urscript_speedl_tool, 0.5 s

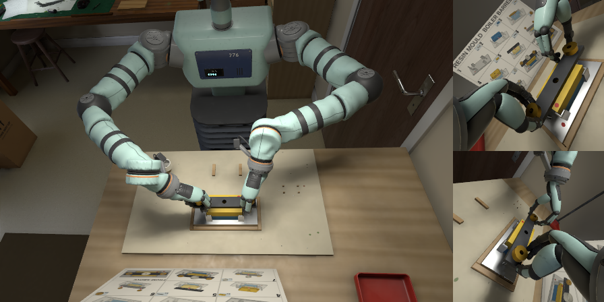R -131 707 331, 1 100 -1, 98 -1 -18, 27, tips 13 23 105, 14 70 105, 5 56 105. L 16 706 337, -1 100 0, 33 0 94, 26, tips 12 -16 104, 20 -53 104, 5 -55 105. Base. Camera 1683, -5 81 59, 100 7 0

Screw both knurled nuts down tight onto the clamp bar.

speedl(in_tool([0.001, -0.002, 0.000, 0.00, 0.00, 1.14]), a=5) # right
rq_move(255) # right
set_thumb([0.008, 0.071, -0.038]) # right
set_index([-0.004, -0.047, -0.009]) # right
set_middle([-0.002, -0.030, -0.015]) # right
speedl(in_tool([0.001, 0.003, 0.000, -0.01, -0.01, 1.16]), a=5) # left
rq_move(241) # left
set_thumb([0.009, -0.065, -0.032]) # left
set_index([-0.004, 0.039, -0.015]) # left
set_middle([-0.001, 0.035, -0.015]) # left
set_base([0.000, 0.000, 0.000])
